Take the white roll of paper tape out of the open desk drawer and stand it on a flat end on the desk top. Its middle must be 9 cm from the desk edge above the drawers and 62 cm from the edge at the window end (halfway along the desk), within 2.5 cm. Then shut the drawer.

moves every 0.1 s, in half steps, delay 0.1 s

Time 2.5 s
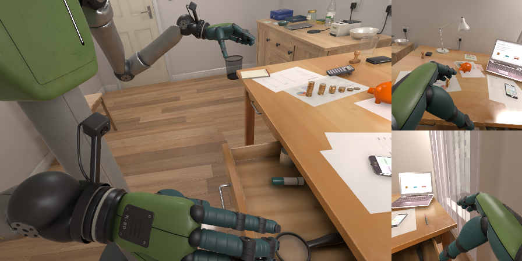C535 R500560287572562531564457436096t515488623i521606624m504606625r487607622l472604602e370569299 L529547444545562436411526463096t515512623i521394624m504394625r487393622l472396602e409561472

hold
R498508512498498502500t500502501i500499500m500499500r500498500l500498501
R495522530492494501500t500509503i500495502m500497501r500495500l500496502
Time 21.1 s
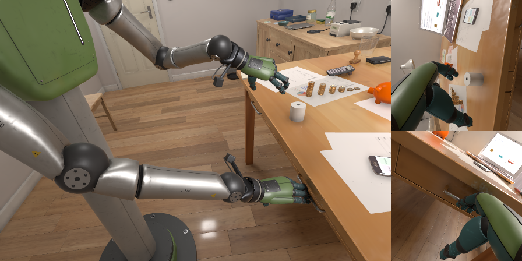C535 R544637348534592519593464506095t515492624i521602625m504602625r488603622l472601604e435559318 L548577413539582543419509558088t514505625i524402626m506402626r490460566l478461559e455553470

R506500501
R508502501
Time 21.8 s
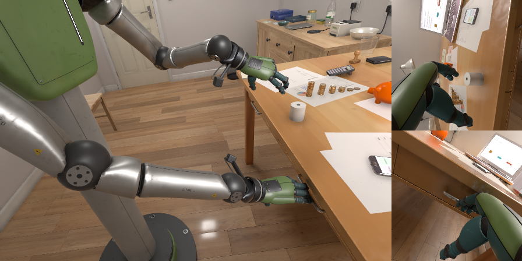C535 R545636347536591519593463506093t515492624i521600626m505598626r488600622l472601604e436559319 L548577413539582543419509558088t514505625i524402626m506402626r490460566l478461559e455553470

R502502502
R486502502i499503499m499513499r499506498
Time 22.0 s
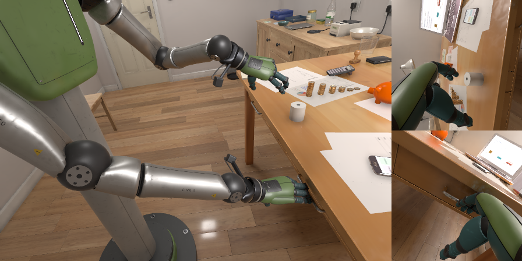C535 R545636347536591519593463506093t515491624i521601626m505598626r488601622l472601604e436559319 L548577413539582543419509558088t514505625i524402626m506402626r490460566l478461559e455553470

R464500500i500503499m498513498
R436496498i501500500r500500501
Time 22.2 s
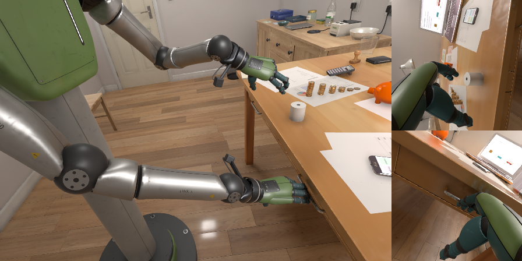C535 R543636348535592519593463506096t515491624i520603625m504608625r487605620l472601604e434560318 L548577413539582543419509558088t514505625i524402626m506402626r490460566l478461559e454553470

R416490494m500496500r500498501e398546467
R414482494m501492501e396536467
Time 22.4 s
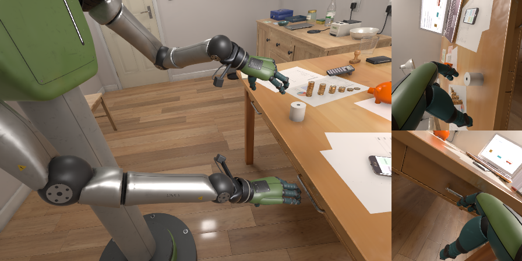C535 R535636347534592519593464506096t515492624i521604625m503612624r487605621l472601604e425565316 L548577413539582543419509558088t514505625i524402626m506402626r490460566l478461559e454553470

R420476495m501492501r500498500e405526474
R438478496i500499500e428516484
